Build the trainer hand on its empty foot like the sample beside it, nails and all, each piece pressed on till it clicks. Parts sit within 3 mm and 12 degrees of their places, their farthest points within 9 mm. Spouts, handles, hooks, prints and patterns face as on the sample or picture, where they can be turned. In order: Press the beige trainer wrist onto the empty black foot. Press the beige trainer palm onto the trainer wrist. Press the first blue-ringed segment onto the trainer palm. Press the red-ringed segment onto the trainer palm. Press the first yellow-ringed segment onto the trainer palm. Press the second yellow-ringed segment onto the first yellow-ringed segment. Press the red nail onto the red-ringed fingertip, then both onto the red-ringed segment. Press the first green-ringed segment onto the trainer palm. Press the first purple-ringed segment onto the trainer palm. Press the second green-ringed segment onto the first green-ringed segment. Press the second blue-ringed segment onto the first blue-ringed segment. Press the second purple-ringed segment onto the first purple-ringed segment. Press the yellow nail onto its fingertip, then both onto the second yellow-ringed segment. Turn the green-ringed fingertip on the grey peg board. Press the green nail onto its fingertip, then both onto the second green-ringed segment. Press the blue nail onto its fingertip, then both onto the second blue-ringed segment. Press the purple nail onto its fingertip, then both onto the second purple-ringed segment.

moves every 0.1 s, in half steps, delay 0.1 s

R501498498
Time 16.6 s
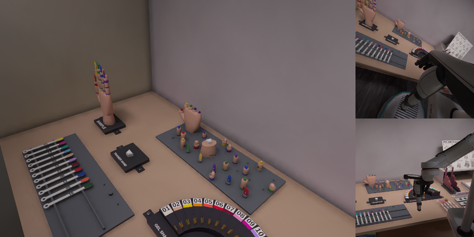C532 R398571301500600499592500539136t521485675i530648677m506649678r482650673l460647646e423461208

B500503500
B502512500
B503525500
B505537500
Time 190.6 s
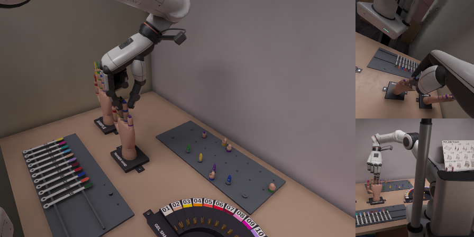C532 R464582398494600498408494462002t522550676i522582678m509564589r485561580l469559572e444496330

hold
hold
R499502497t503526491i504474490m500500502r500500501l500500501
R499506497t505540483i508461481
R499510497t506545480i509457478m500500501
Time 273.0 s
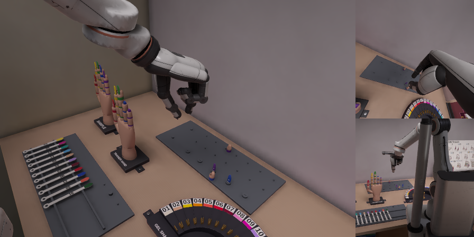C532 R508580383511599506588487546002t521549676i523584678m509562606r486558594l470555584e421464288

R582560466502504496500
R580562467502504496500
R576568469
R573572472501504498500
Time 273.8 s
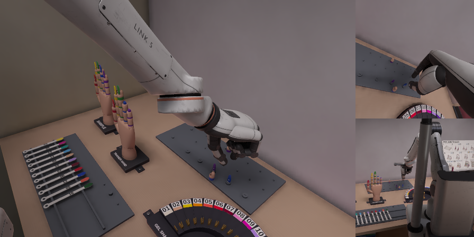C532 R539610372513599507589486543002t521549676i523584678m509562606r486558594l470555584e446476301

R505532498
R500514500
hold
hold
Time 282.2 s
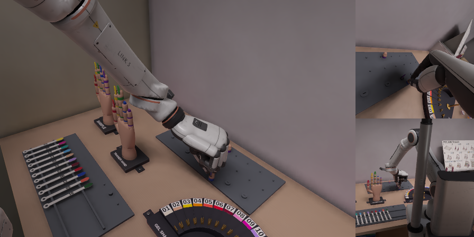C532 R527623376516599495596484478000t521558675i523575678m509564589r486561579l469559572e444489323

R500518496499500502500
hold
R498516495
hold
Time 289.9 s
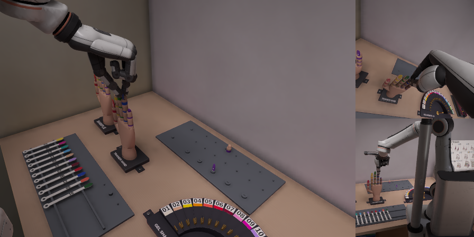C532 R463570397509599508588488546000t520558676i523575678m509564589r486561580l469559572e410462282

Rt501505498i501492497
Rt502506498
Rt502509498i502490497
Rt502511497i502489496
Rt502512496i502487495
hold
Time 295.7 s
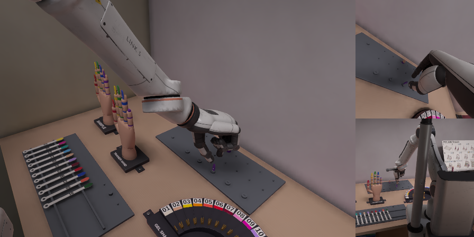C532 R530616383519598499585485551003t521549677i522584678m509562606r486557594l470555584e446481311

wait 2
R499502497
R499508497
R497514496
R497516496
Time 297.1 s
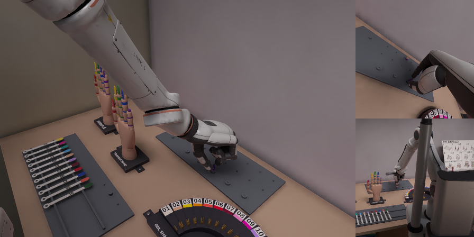C532 R530625383518598498585485551001t521551677i522583678m509562606r486557594l470555584e449485314

Rt500505500i500495500
R499498497t500505500i500495500
Rt500505500i501495500
Rt500501500i500497500
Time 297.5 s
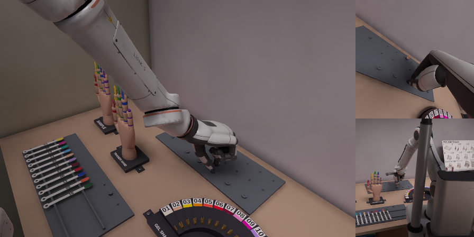C532 R530625383518598498585485551000t521557677i523578679m509562606r486557594l470555584e449486315

Rt501506498i501494498m500500498r500500498l501500499
Rt501511495i502488495m500499495r500500496l501501496
Rt502515494i503486494r500500496
Rm500500495r500500496l501501496
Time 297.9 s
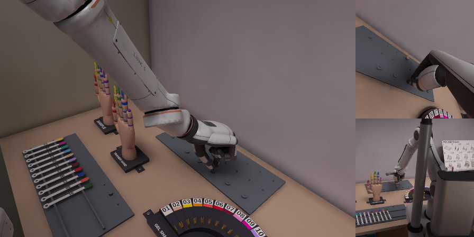C532 R530625383518598498585485551000t521558676i523576678m509562602r486557591l470556582e449486315

Rt501515495i502486495m500500495r500500496l501501497
Rr500500496l501501497
Rt502514495m500500496r499501496l500501497
R498496499m500500496r499501496l500500497
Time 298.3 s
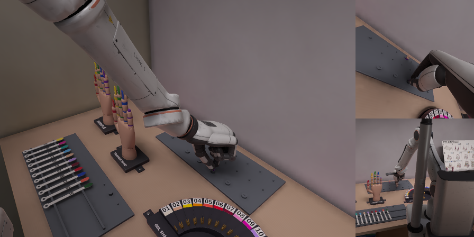C532 R530625383518598498585485551000t521559676i523576678m509562597r486557586l470557578e449486315

Rm500500496r500501496l500500497
Rm500500496r500501496l500501497
R499498497
Rm500501497r499502498l500501498
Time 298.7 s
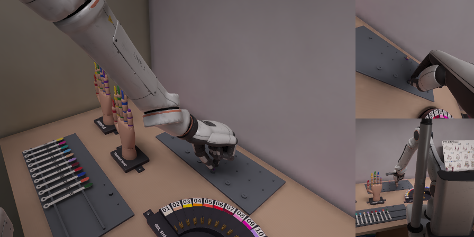C532 R530625383518598498585485551000t521559676i523576678m509562592r486559582l469558574e449486315

R499496497
R499494497m500502498r499502498l500501499
R499490497
R499486497
R499480497
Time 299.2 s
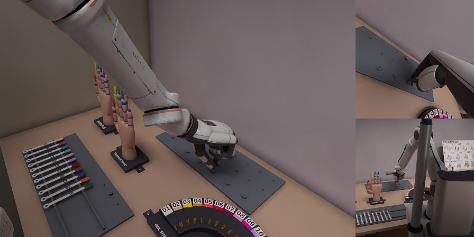C532 R530624383518598498585485551000t521559676i523576678m509564589r485561580l469560572e449485314

R500474500
R506468507
R515466520500498500500
R527468537500496500500
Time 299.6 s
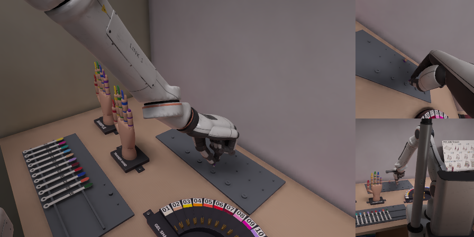C532 R531619384519598498585485551000t521559676i523576678m509564589r485561579l469560572e447483313

R538470555500494500500
R545474565500494500500
R546482566501494498500
R541490559503494499500
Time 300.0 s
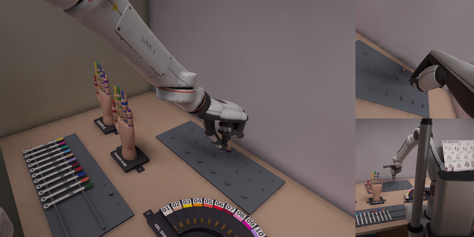C532 R539613396518598498583486554000t521559676i523576678m509564589r485561579l469560572e449487316

R533498548503496499500
R524508533
R514516518
R506514505
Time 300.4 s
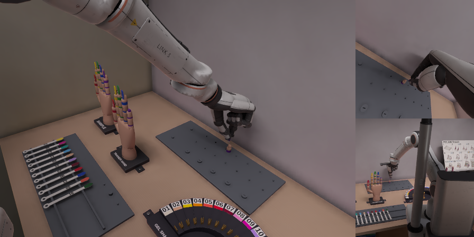C532 R546614407518598499581486556000t521559676i523576678m509564589r485561579l469560572e454495321

hold
hold
hold
hold
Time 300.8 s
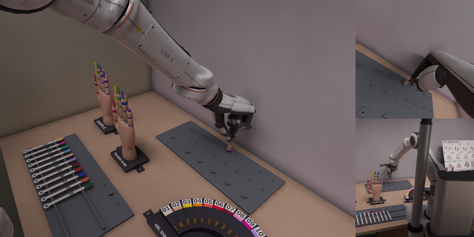C532 R547616408518598500581485556000t521559676i523576678m509564589r485561579l469560572e455496322

hold
hold
hold
R499504497500498500500
R499512497500496500500
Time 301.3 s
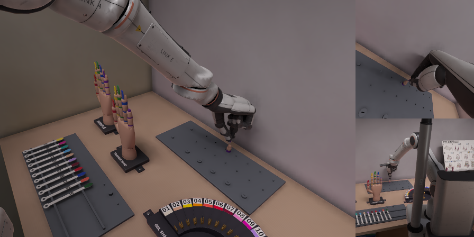C532 R547616408519598500581485556000t521559676i523576678m509564589r485561579l469560572e455496322

R501516498500496500500
R501516498
R499514497
R499510497
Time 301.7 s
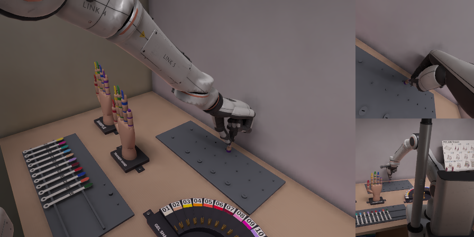C532 R547620408518598500580485558000t521559676i523576678m509564589r485561579l469560572e456498323

R499506497
hold
R499504497
hold
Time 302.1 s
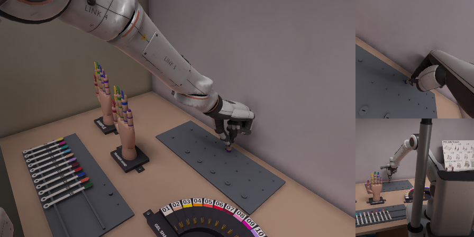C532 R547621408519598500580485558000t521559676i523576678m509564589r485561579l469560572e456499323

R499504497
hold
hold
R499502497
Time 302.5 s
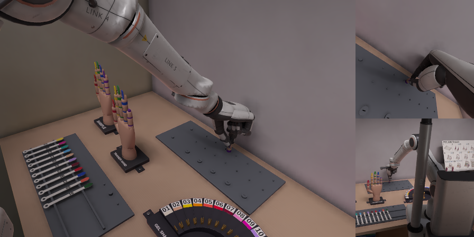C532 R547622408518598500580485558000t521559676i523576678m509564589r485561579l469560572e457500323

R499506497
R499512497
R499516497
R497516496
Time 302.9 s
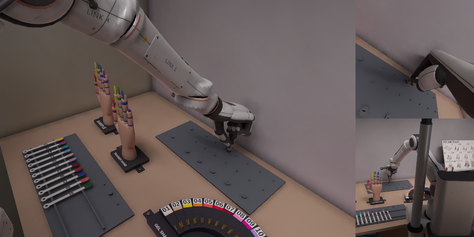C532 R547623408519598500580484558000t521559676i523576678m509564589r485561579l469560572e457500324

R497518496t504513496
R497518496
hold
hold
R497512496
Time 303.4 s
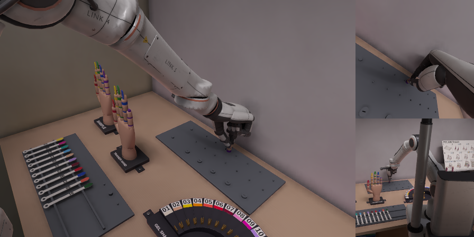C532 R547623408519598501580484558000t521559676i523576678m509564589r485561579l469560572e457500324

R497506496
R498502495
R498496495
R497480496
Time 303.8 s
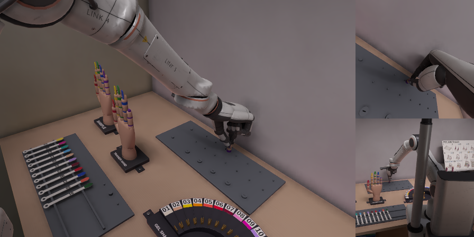C532 R547623408519598500580485558000t521559676i523576678m509564589r485561579l469560572e457500324

R496460498
R486434496
R471420491
R449412487
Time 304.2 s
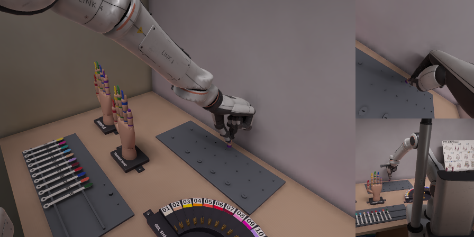C532 R546615408519598500580485558000t522558676i523576678m509564589r485561579l469560572e454495321

R430412485497502501500
R418414482
R412422481499504502500
R408426479499504502500
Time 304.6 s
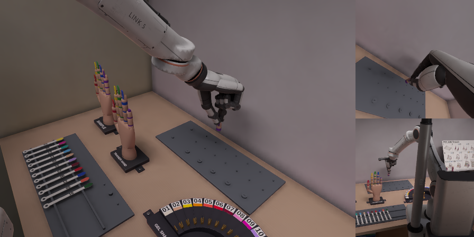C532 R532596405519598500580484557000t522558676i523576678m509564589r485561579l469560572e442481313

R406430480497504501500
R403434481496506503500
R401438480498506504500
R400438478498504504500
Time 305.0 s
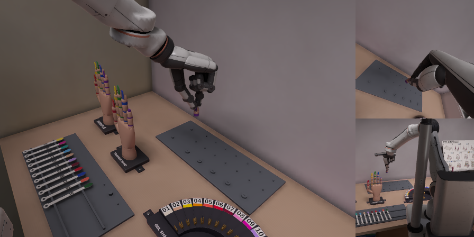C532 R512580401520598500583483554000t522558676i523576678m509564589r485561579l469560572e428470303

R398440477496504503500
R397444478496504503500
R397446480
R399452479498502504500
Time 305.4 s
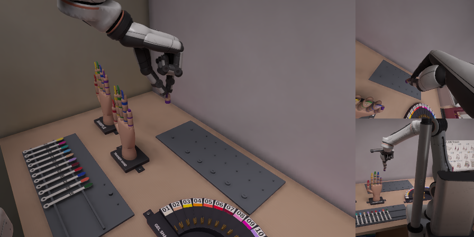C532 R491567397520598499584483551000t522558676i523576678m509564589r485561579l469560572e416464290

R408460479
R424474484
R442490488
R466514493
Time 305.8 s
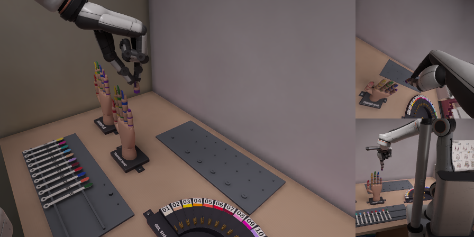C532 R471558393520598499585483550000t522558676i523576678m509564589r485561579l469560572e410461279

R485532495
R497544496499502502500
R501540498
R501526498
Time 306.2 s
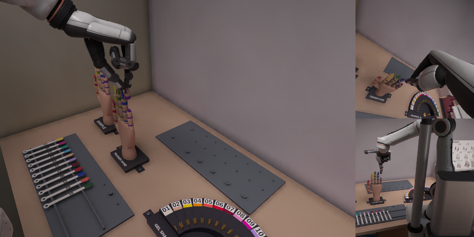C532 R466564392519598498585485550000t522558676i523576678m509564589r485561579l469560572e410461280

hold
R499498497
hold
hold
hold
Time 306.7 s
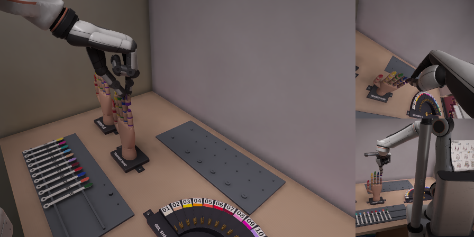C532 R466568392519598498585485550000t522558676i523576678m509564589r485561579l469560572e410462282

hold
hold
hold
R501500498
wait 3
R501502498498498499500
R501506498497498501500
R501510498
R501512498499500502500
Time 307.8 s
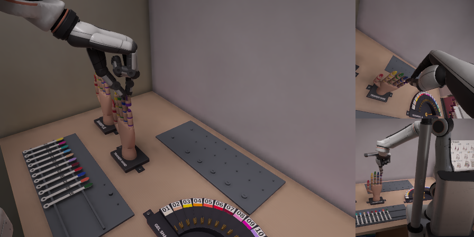C532 R466569392519598497585486551000t522558676i523576678m509564589r485561579l469560572e410462283

R502510496
R502506496
R501506498
R501508498
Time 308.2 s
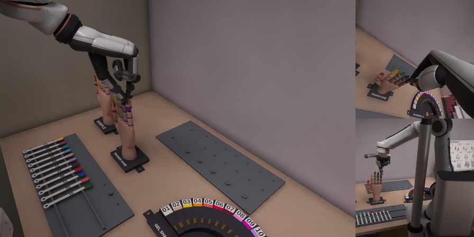C532 R466571392518598496585487551000t522558676i523576678m509564589r485561579l469560572e411462284

R499510497
R499514497
R499516497
R502518496
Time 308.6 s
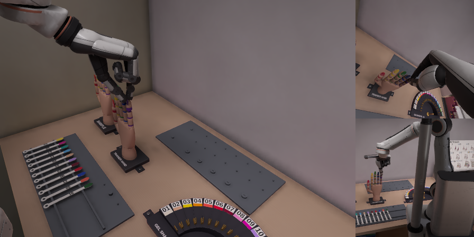C532 R466572392518598497585486551000t522559676i523576678m509564589r485561579l469560572e411462285

hold
hold
hold
hold
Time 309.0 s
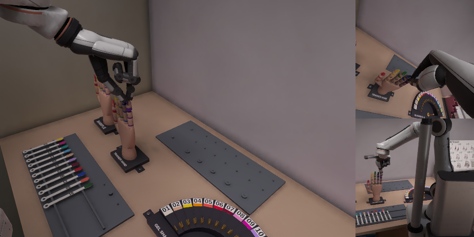C532 R466572393518598497585486551000t521559676i523576678m509564589r485561579l469560572e411462285

R501520494
R501524494
R502524496t502514495
R503526495497500501500
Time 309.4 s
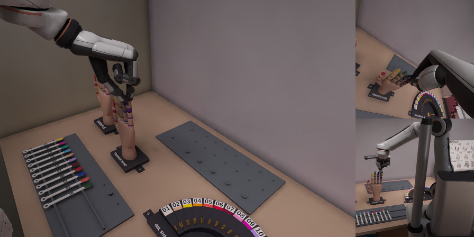C532 R466573393518598497585486551000t521559676i523576678m509564589r485561579l469560572e411462285

hold
hold
hold
R501526494
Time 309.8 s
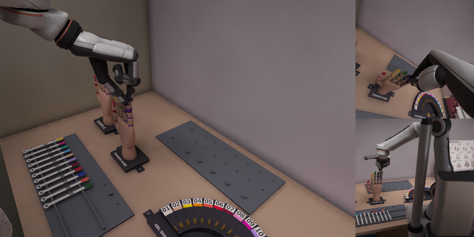C532 R466573393518598497585486551000t520560676i523576678m509564589r485561579l469560572e411462286

R501528494
R502530492
R503526493
hold
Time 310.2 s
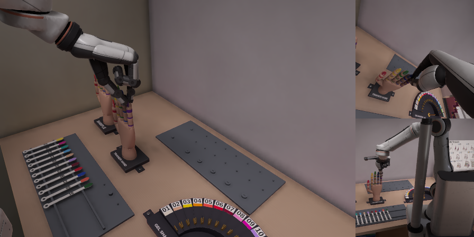C532 R466574393518598497585486551000t520560676i523576678m509564589r485561579l469560572e411462286

R501526494
hold
hold
R501516494
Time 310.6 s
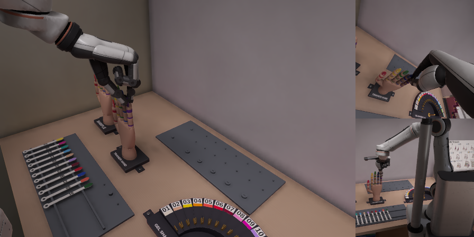C532 R466575393519598497585485551000t520560675i523577678m509564589r485561579l469560572e411462286

R501508494
R503504495
R503498495
R502496496
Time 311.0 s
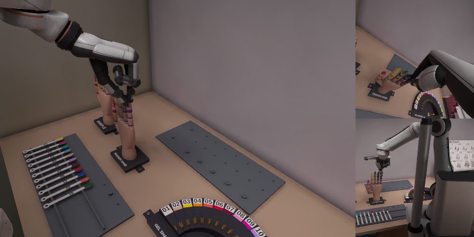C532 R466574392518598496585486551000t520560676i523577678m509564589r485561579l469560572e411463286

R502496496
hold
hold
hold
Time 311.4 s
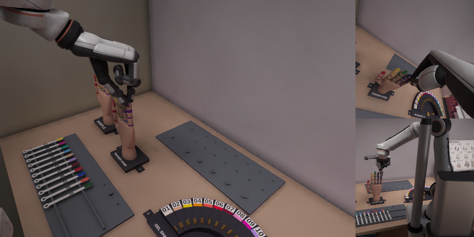C532 R466574392518598496585487551000t520559676i523577678m509564589r485561579l469560572e411462285

hold
hold
R499496497
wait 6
Rt501507498i501493498
Rt500501500i500499500
Rt500499500i500501500
Rt500499500i500501500
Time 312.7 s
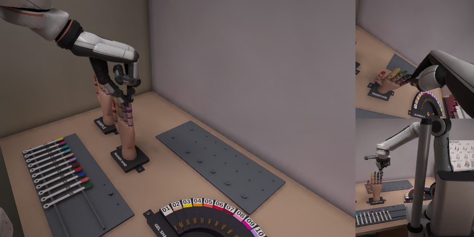C532 R466574392518598496585487551000t520558676i523578679m509564589r485561579l469560572e411462285

Rt500498499i500502499
Rt500498499i499503499
Rt501494500i499506500m500497504r500500504l501497503
Ri499505500m500499505r500498505l500498504
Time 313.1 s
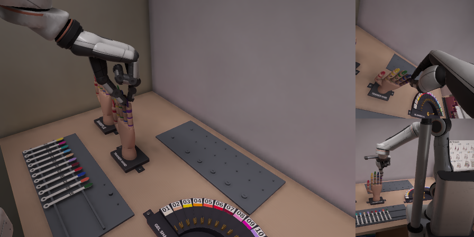C532 R466573392518598496585487551000t520556675i523580678m509564589r485561579l469560572e411462285

Ri500503500m500498510r500497510l501497508
Rm500500507l501499505
Rt500499500i500499500m500500504r500500505
Rm500500503r500500503l501500502
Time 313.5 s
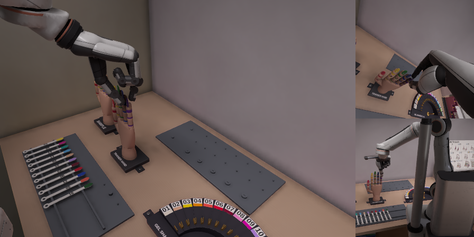C532 R466573392518598496585487551001t521551676i523584678m509562599r485557589l469556580e411462285

Rm500500503r500500503l500500502
Rl500500502
Rm500500503r500500502l500500502
R501494498m499500503l501500502
R501486498
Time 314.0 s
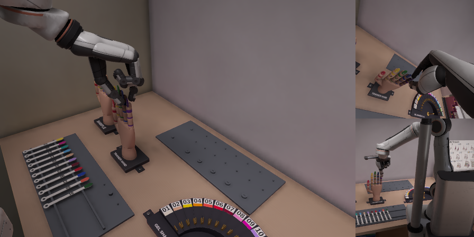C532 R466573392518598496585487551001t521550676i523583678m509562603r486558593l469556583e411462285

R499474497m500500502l501499501
R499462497m500500501l501499501
R499450497t500493500i499507500
R498442495t501487500i499513500
